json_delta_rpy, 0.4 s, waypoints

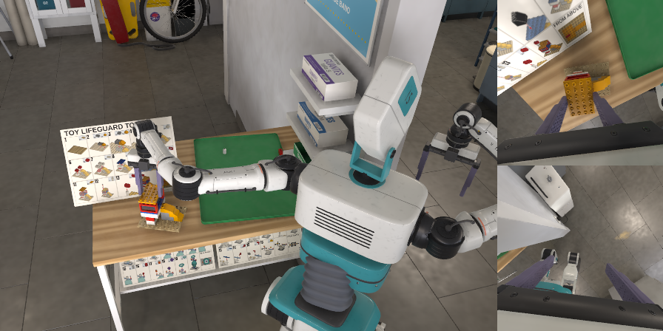R 330 -174 303, 0 0 -100, 0 -100 0, 128. L -91 711 130, -11 -5 -99, 42 -91 0, 63. Base. Camera -912 -221 1246, 65 41 -64, 54 -84 2

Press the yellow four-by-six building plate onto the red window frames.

{"right": {"position": {"x": -0.2, "y": 0.2, "z": 0.1}}, "left": {"position": {"x": 0.0, "y": -1.5, "z": -4.2}, "grip": 0.41}, "base": {"forward": -0.1, "left": 0.1, "turn_left": 0.0}}
